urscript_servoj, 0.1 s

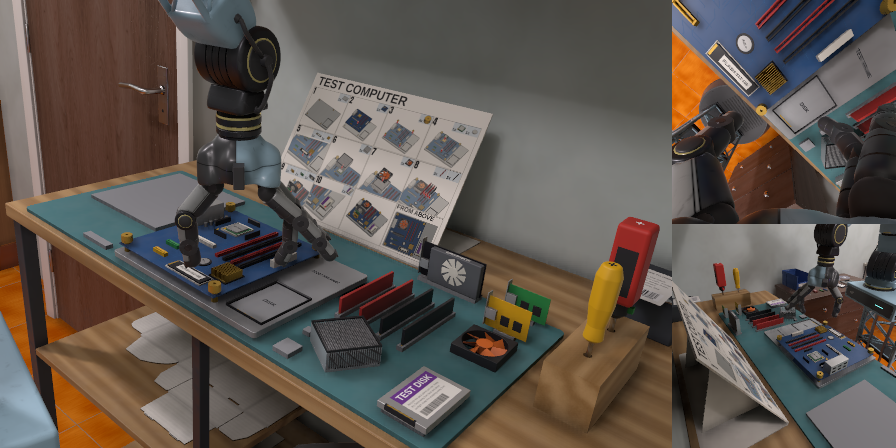R joints -27 10 -8 131 1 37 48, 494 147 102, 3 -1 -100, 87 -49 3, 104, tips 0 -69 176, 30 121 160, 0 58 178, -30 124 157. Torso joints 463. Base. Camera 79 -598 514, 57 72 -39, 80 -59 8
servoj([-0.4694, 0.1680, -0.1421, 2.2917, 0.0108, 0.6536, 0.8329])
rq_move(81)
set_thumb([0.000, -0.069, 0.176])
set_index([0.030, 0.121, 0.160])
set_middle([0.000, 0.058, 0.178])
set_ring([-0.030, 0.124, 0.157])
set_torso([0.463])
set_base([0.000, 0.000, 0.0000])

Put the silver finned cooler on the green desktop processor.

servoj([-0.4659, 0.1785, -0.2146, 2.2835, -0.0069, 0.6534, 1.0687])
rq_move(100)
set_thumb([0.000, -0.060, 0.176])
set_index([0.030, 0.124, 0.157])
set_middle([0.000, 0.054, 0.178])
set_base([0.000, 0.000, -0.0002])
